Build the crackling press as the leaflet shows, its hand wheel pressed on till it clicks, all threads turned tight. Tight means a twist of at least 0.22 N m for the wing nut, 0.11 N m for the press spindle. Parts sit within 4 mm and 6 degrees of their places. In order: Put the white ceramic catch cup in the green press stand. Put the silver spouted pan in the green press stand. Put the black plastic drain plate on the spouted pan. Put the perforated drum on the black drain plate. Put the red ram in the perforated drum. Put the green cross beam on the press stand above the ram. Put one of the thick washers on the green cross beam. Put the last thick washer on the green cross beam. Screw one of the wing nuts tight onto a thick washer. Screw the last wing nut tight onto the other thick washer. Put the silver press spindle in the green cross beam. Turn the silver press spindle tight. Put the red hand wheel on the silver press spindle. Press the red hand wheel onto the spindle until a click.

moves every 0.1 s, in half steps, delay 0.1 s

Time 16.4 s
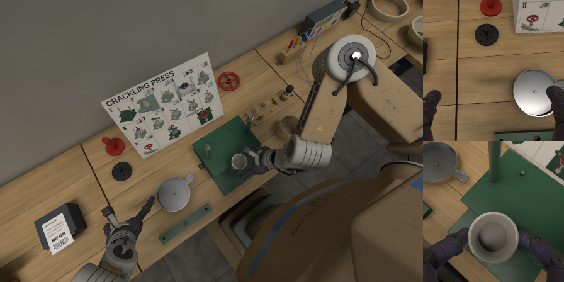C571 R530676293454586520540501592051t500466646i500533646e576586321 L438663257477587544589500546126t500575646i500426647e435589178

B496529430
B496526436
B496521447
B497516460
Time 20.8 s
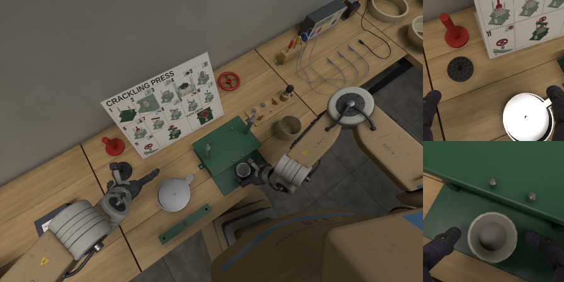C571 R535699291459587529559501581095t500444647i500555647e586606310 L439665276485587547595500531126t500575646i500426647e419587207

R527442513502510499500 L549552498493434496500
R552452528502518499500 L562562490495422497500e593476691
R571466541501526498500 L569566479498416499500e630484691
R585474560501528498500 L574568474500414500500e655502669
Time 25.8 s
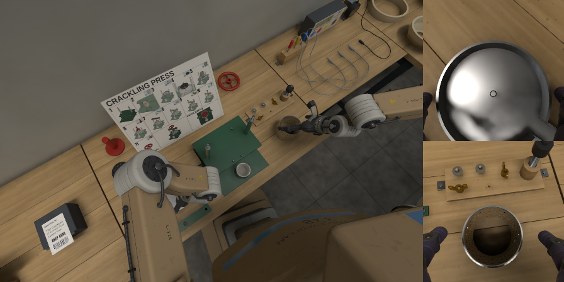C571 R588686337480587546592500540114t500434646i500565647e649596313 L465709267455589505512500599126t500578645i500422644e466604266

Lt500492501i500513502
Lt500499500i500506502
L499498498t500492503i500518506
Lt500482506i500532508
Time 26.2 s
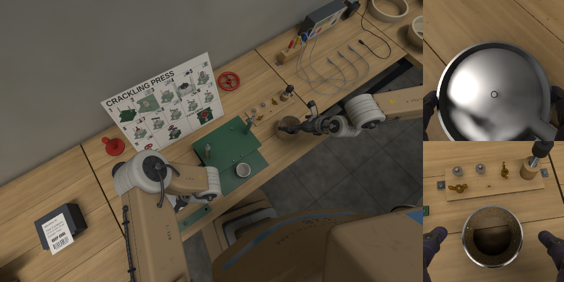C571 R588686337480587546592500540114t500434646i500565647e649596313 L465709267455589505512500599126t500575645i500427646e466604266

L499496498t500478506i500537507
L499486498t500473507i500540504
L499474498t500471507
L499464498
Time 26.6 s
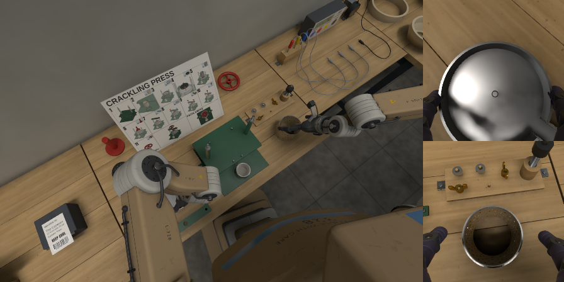C571 R588686337480587546592500540114t500434646i500565647e649596313 L465707267455589505512500599126t500575645i500429647e466602266

L499462496t500472507i500538504
L501474496
hold
hold
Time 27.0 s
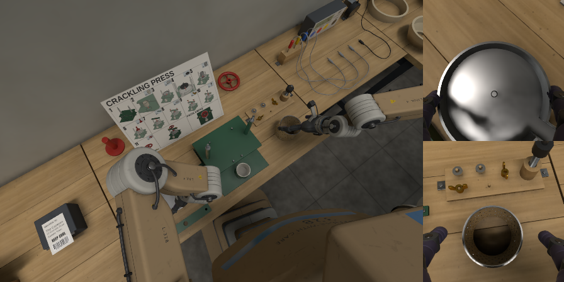C571 R588686337480587546592500540114t500434646i500565647e649596313 L465702267455589505512500599126t500574646i500428646e465598266

hold
L499496498
L501494498500502500500
L511488495500510500500
L524478489500520500500
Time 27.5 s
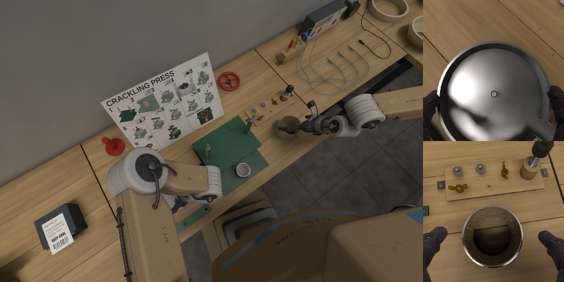C571 R588686337480587546592500540114t500434646i500565647e649596313 L466702267455589506515500599126t500574646i500428646e466598266

L544464485498536501500
L564450483496550501500e575452513
L581436491494558502500e598430508
L591428504494558502500
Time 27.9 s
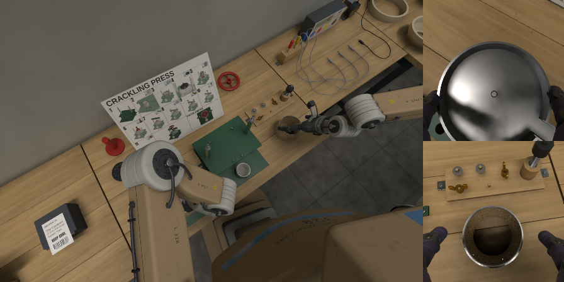C571 R588686337480587546592500540114t500434646i500565647e649596313 L478693265459589519545502589126t500574646i500428646e480589268

L597428525498552501500
L598438542501546498500
L605452550500552494500
L611468550500562492500e507492496
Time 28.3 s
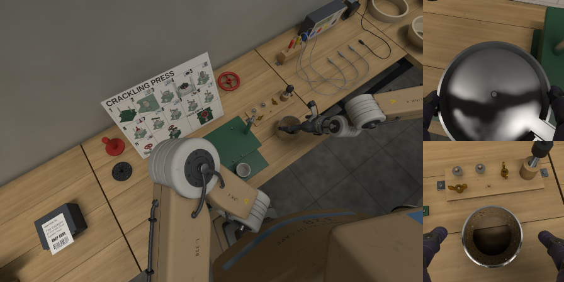C571 R588686337480587546592500540114t500434646i500565647e648596313 L499680273469590531574503567126t500574646i500428646e491578266

Re496494501 L609476557502570493500e496506501
L601480566505574496500
L589480582506576498500
L576484592504572501500
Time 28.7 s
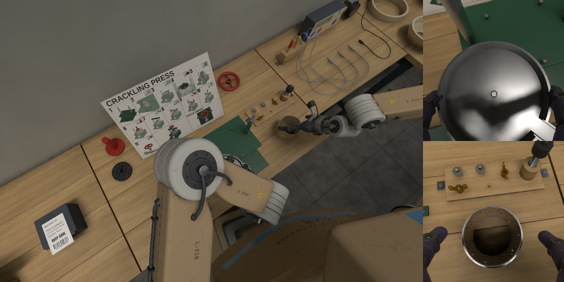C571 R588686337480586546592500540114t500434646i500565647e648595313 L521677287490590543598501522126t500574646i500428646e490579266

L545484593502564501500
L515484592502556499500
L476484587503548497500
L448490578505538494500
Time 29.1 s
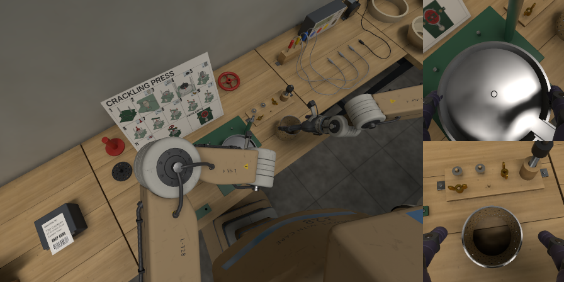C571 R588686337480587546592500540114t500434646i500565647e648595313 L526674306507590544598502481126t500574646i500428646e478581266

L445510554505524494500
L462530532503514495500
L483538511e482532503
L492534502e495528506
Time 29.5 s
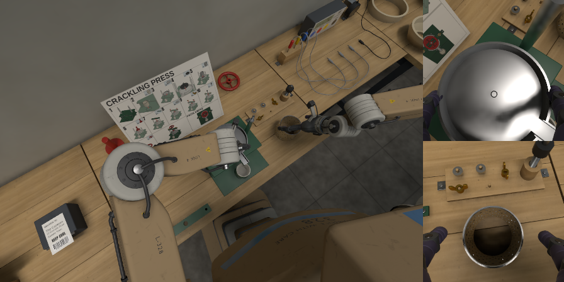C571 R588686337480587546592500540114t500434646i500565647e648595313 L518680315515589544595500469126t500574646i500428646e467586265

L499520496e501516504
hold
R497496497
hold
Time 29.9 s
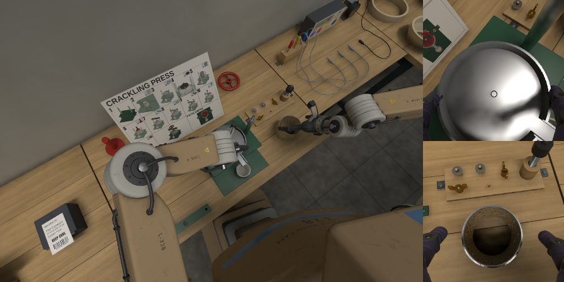C571 R588686337480587546592500540114t500434646i500565647e648595313 L518682315515588544595500469126t500574646i500428646e467588265

hold
hold
L497496497
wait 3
L499502496
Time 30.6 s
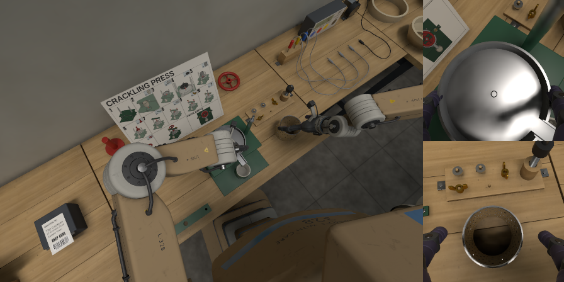C571 R588686337480587546592500540114t500434646i500565647e648595313 L518682315515589544595500469126t500574646i500428646e467588265

L497510497
L497514497
L499514496499500498500
L499510496
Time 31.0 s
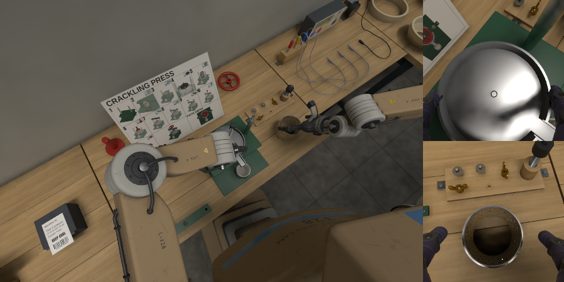C571 R588686337480587546592500540114t500434646i500565647e648595313 L518686314515589544595499469126t500574646i500428646e467590266

L499508496
L499508496
L499508496
L499504498
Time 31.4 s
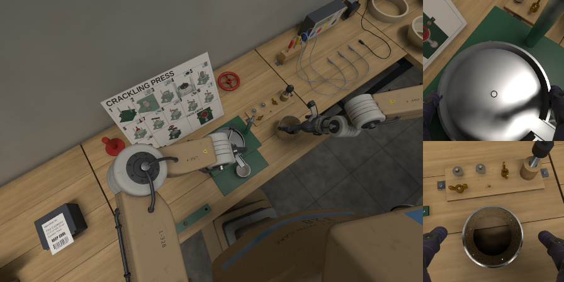C571 R588686337480587546592500540114t500434646i500565647e648595313 L518688314515589544595499469126t500574646i500428646e467592266

hold
L499498496
hold
Lt500480505i500530505
Lt500493502i500510503
Lt500501500i500499500
L499496498t500503499i500497501
Lt500505498i500496499
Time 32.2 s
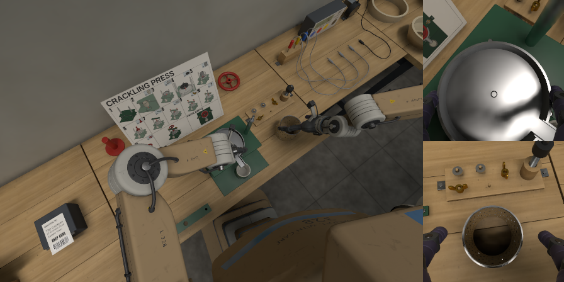C571 R588686337480587546592500540114t500434646i500565647e648595313 L518689314515589544595499469126t500576645i500426645e467593266

Lt500511493i500489494
Lt500508494i500491494
Lt500504497i500494496
hold
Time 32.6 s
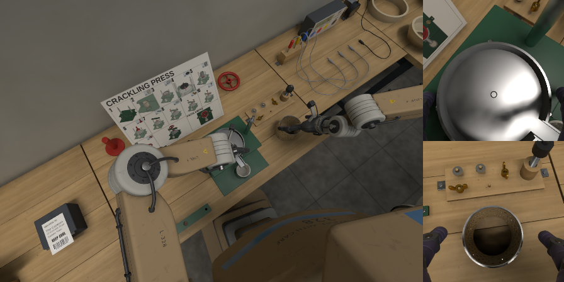C571 R588686337480587546592500540114t500434646i500565647e648595313 L518688314515589544595499469126t500586639i500416640e467593266

Lt500499501
hold
L499494496t500491505i500505503
L499478496t500487506i500511506
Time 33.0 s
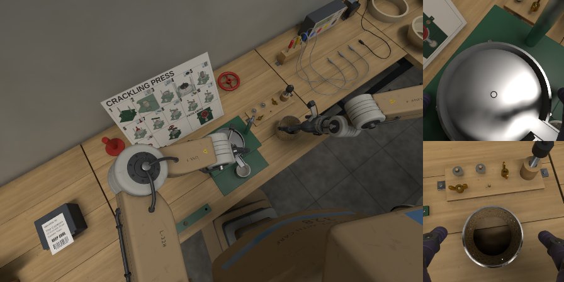C571 R588686337480587546592500540114t500434646i500565647e648595313 L518688314515589544595499469126t500583641i500417641e467592266

L498458499499498502500i500511506
L495436512494486508500t500493502i500510504
L487424525489474514500t500496501i500510502
L459426529487462512500t500497500i500513500
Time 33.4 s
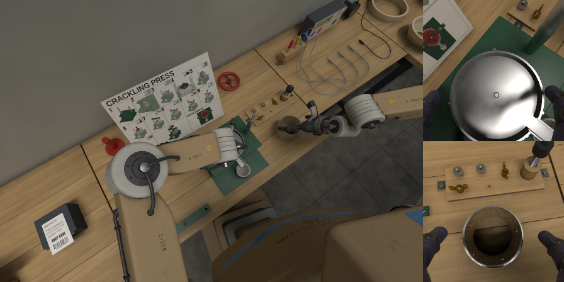C571 R588686337480587546592500540114t500434646i500565647e648595313 L516675318505591541598503481122t500570646i500432647e471584265

L426440524488458508500t500495500i500512500
L393460511492462500500t500490500i500511500
L370472497499468496500t500490500i500512500
L363492480507472494500t500492500i500512500
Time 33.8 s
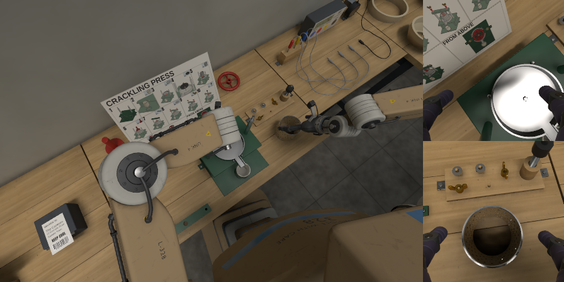C571 R588686337480587546592500540114t500434646i500565647e648595313 L497668320496593536600503504100t500561646i500445647e464579261

L366506471509470495500t500493500i500511500e404504451
L370518464510468499500t500493500i500512500e414510450
L373526459511468503500t500492500i500512500e423520452
L374532454511470503500t500492500i500512500e426524447
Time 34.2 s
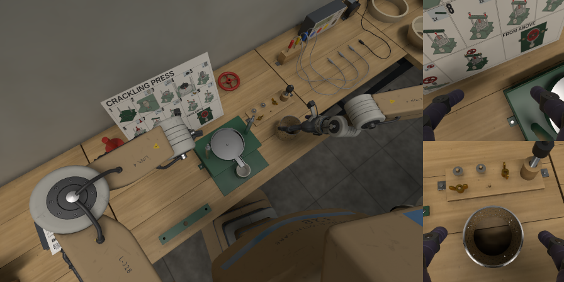C571 R588686337480587546592500540114t500434646i500565647e648595313 L470672314489590542597500525076t500552646i500459647e445580251

L373532452509470503500t500491500i500505500e426534441
L376530454507470504500t500491500i500505500e429548438
L377532453507472504500t500491500e434556434
L378534455507472504500t500489500i500503500e445550433
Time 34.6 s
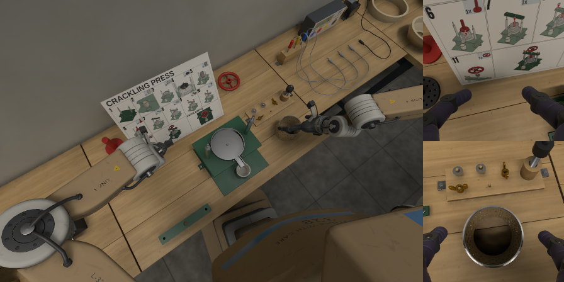C571 R588686337480587546592500540114t500434646i500565647e648595313 L443679304478587544589500545058t500541646i500466647e430589237

L380536454506470505500t500496499i500508498e457546440
L378532455506470505500t500485497i500525493e464540442
L378530455506470505500t500495499i500506499e470540440
L394534461506474505500t500499501i500493502e478538454
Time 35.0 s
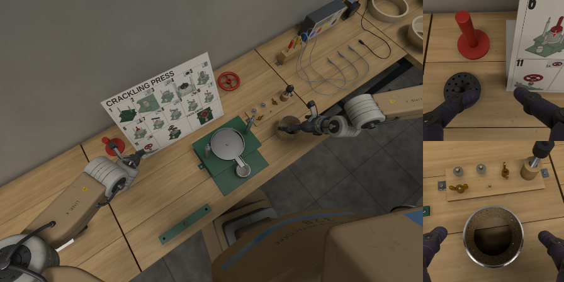C571 R588686337480587546592500540114t500434646i500565647e648595313 L418686295467585541578500563029t500528645i500482643e421597223

L424540468503482503500
L459540481502490501500t500503501
L486536494
L499522498501498502500
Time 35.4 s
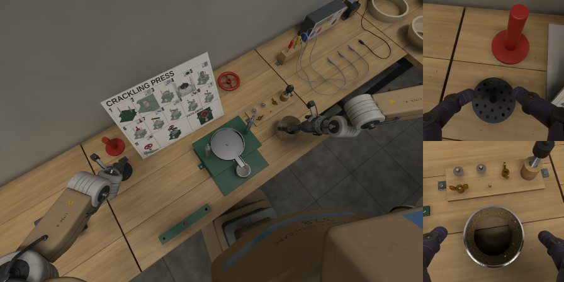C571 R588686337480587546592500540114t500434646i500565647e648595313 L406695291463584539572499569047t500532646i500469647e420603220

hold
hold
hold
hold
hold
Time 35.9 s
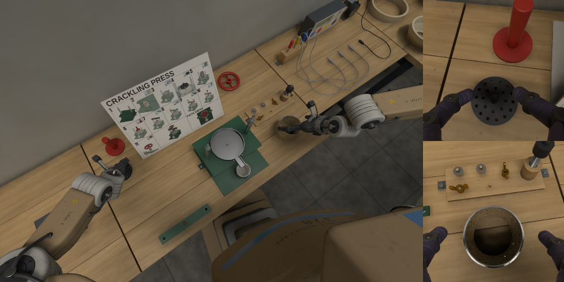C571 R588686337480587546592500540114t500434646i500565647e648595313 L407696291462584539572500570047t500532646i500468647e420604220

L504496501
hold
L504496501
hold
hold
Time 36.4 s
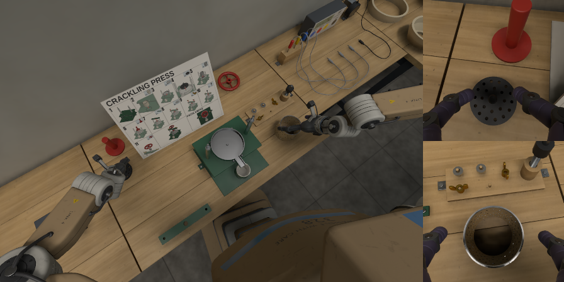C571 R588686337480587546592500540114t500434646i500565647e648595313 L407696292462584539572500570047t500532646i500468647e420604221

hold
L503508495t500495500i500505500
L504520493
L505530490t500495500i500505500
L504534493t500495500i500505500
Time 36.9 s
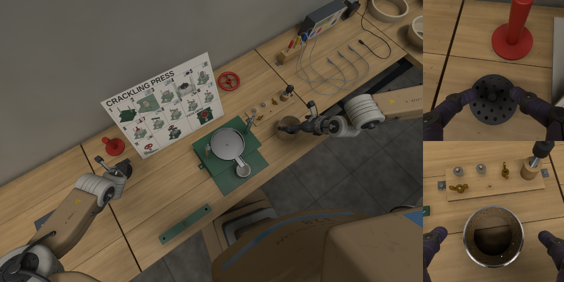C571 R588686337480587546592500540114t500434646i500565647e648595313 L408700291462584539572500570038t500528646i500473647e421606221

L503532495t500495500i500505500e503528503
L501522498t500495500i500505500
L501510498t500495500i500505500
L503502497t500495500i500505500
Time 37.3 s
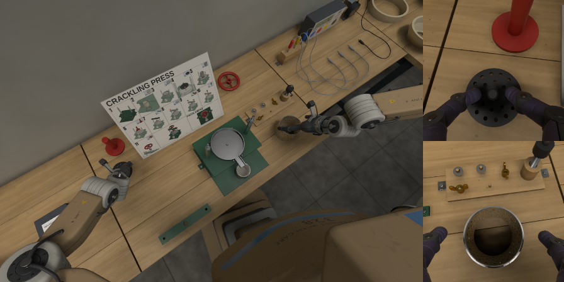C571 R588686337480587546592500540114t500434646i500565647e648595313 L408705290462584539572500570025t500521646i500479647e421610221

Lt500495500i500505500
Lt500495500i500505500
Lt500495500i500505500
Lt500495500i500505500
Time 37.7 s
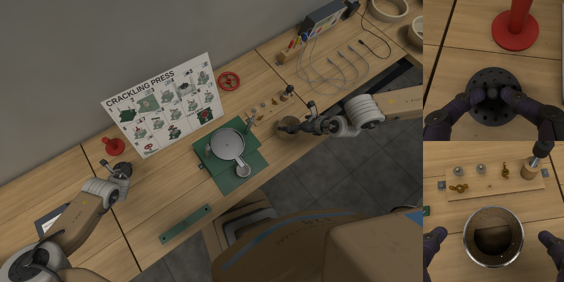C571 R588686337480587546592500540114t500434646i500565647e648595313 L408706290462584539572500570015t500515646i500484647e421610221

Lt500495500i500505500
Lt500499500i500501500
Lt500492496i500513494
Lt500485492i500524488
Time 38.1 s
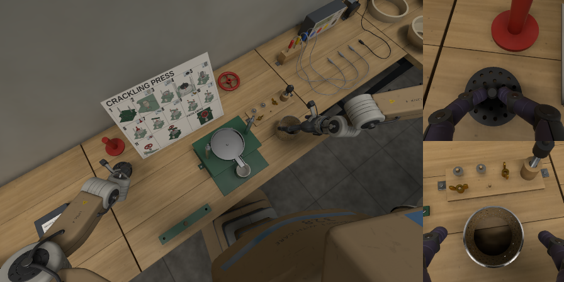C571 R588686337480587546592500540114t500434646i500565647e648595313 L408705290462584539572500570010t500513646i500486647e421610221

L502494499t500479488i500531482
L502482499t500480489i500530483
L502470499t500481490
L499464498
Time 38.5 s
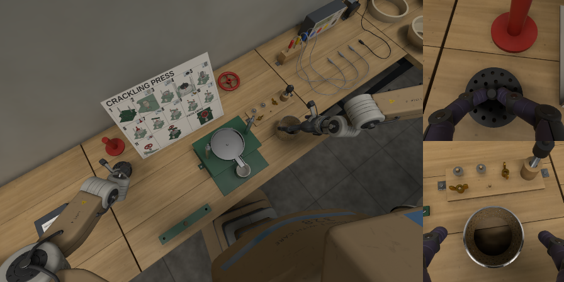C571 R588686337480587546592500540114t500434646i500565647e648595313 L408703290462584539572500570007t500511645i500487646e421609220

L501464498
L501476498
L502488499
hold
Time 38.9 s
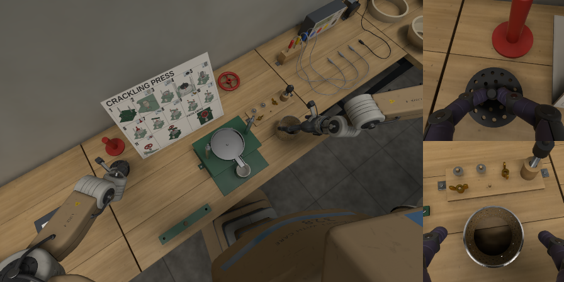C571 R588686337480587546592500540114t500434646i500565647e648595313 L408698290462584539572500570007t500511645i500487646e420606219

hold
L516488499500504500500
L538476501500508500500
L567460509500514500500
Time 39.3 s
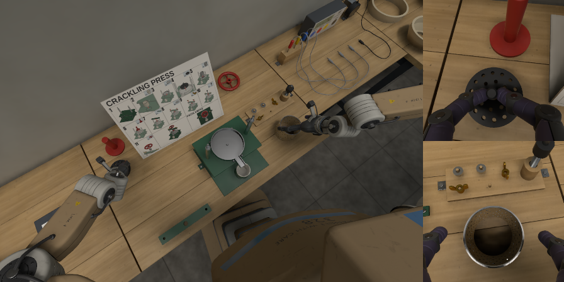C571 R588686337480587546592500540114t500434646i500565647e648595313 L411697291463584540574500568007t500511645i500487646e420606219

L593450516500520500500
L612444525500524500500
L619442535501524502500
L622442545499524502500
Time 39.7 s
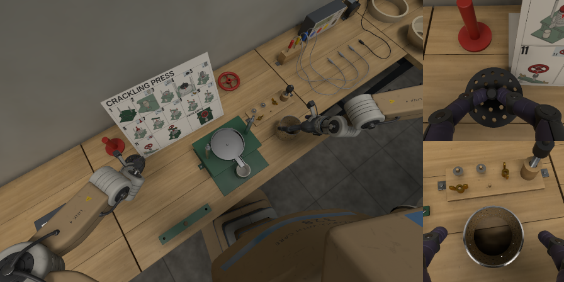C571 R588686337480587546592500540114t500434646i500565647e648595313 L432686296470584546583500555007t500511645i500487646e423601226

L624444551498524501500e552464589
L618446552498524501500e558458583
L620446554498526501500
L620446552498526501500
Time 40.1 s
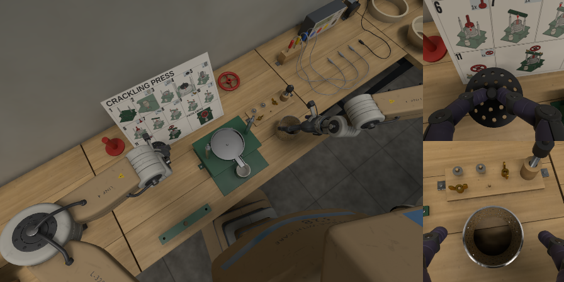C571 R588686337480587546592500540114t500434646i500565647e648595313 L457675307477584550592501540007t500511645i500487646e434593244

L621448549498526499500
L620450546498526499500
L627456541498528499500
L629470534498530501500
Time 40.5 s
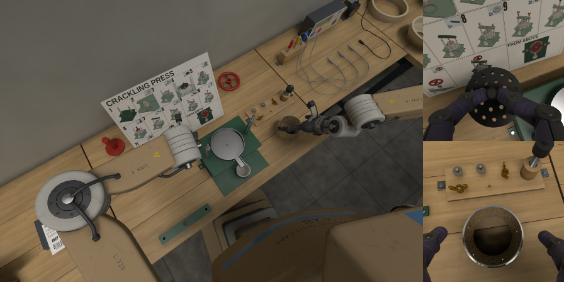C571 R588686337480587546592500540114t500434646i500565647e648595313 L486665318488585551598502519007t500511645i500487646e449587256

L631484526499530502500
L629504507501532502500
L626522488502532501500
L599542468504528501500e553524524
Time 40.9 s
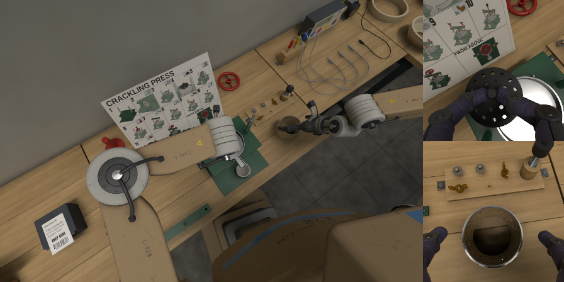C571 R588686337480587546592500540114t500434646i500565647e648595313 L509667320497585552600504500007t500511645i500487646e465588265

L570556456506520498500
L533556465506512498500
L511544482
L501524496
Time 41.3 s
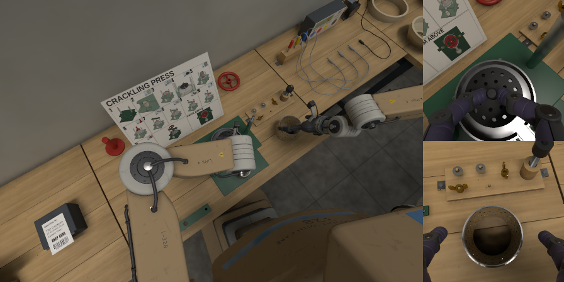C571 R588686337480587546592500540114t500434646i500565647e648595313 L519678314502583555599504490007t500511645i500487646e471594267

hold
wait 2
Lt500482491i500531482
hold
L496498495
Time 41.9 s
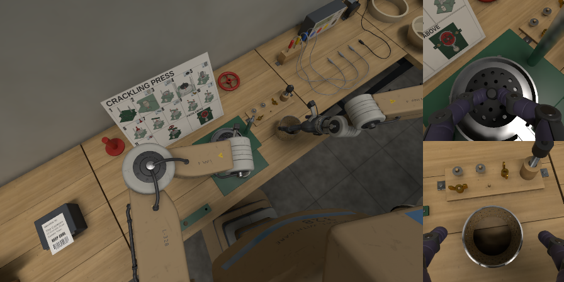C571 R588686337480587546592500540114t500434646i500565647e648595313 L519679314502583555599504490007t500511645i500487646e471595267

L494498495
hold
hold
L499496496
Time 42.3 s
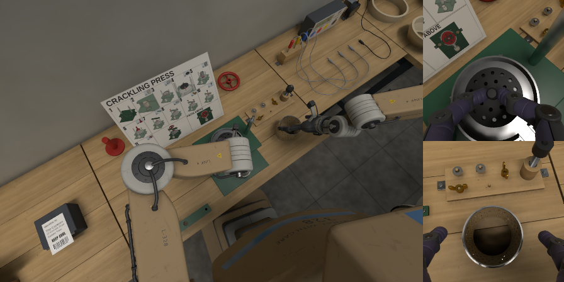C571 R588686337480587546592500540114t500434646i500565647e648595313 L518679314502583555599504490007t500511645i500487646e470595267

hold
L499500496
L499510496
L499516496499498498500
L501518496
L501516496
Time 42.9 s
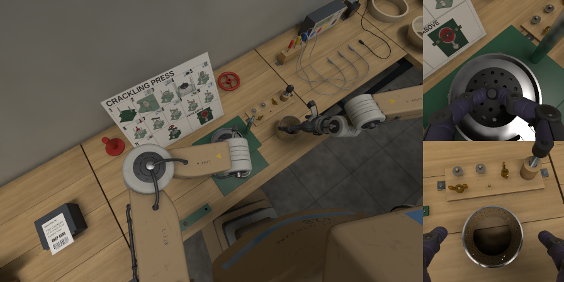C571 R588686337480587546592500540114t500434646i500565647e648595313 L518682314502584555600503491007t500511645i500487646e470598267

L499514496
L499508496
L499504496
hold
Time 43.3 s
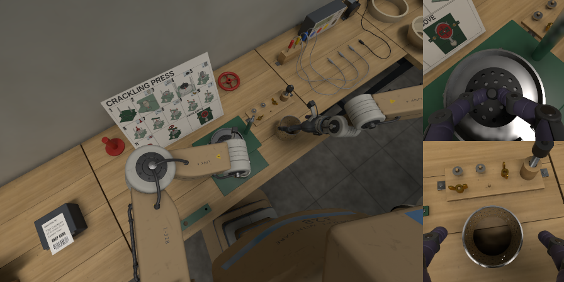C571 R588686337480587546592500540114t500434646i500565647e648595313 L518684314502583555600503491007t500511645i500487646e470600268

hold
L499498498t500490496i500518492
L499496498t500499500i500502500
Lt500502500i500498500
Lt500504500i500496500
Lt500509500i500492500
